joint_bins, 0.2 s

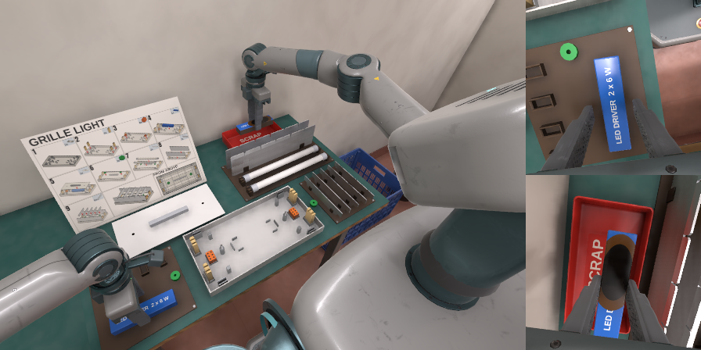R joints 95 17 -108 46 -75 82 -64, 801 -206 96, -1 1 -100, -100 -3 1, 35. L joints 95 74 -111 143 78 -79 -22, 364 345 49, 0 0 -100, -100 4 0, 56. Torso joints 614. Base. Camera 54 221 734, 57 -37 -73, -51 -86 3

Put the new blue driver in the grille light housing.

123 125 128 120 127 125 124 50 128 128 128 128 128 128 128 112 128 128 128 128
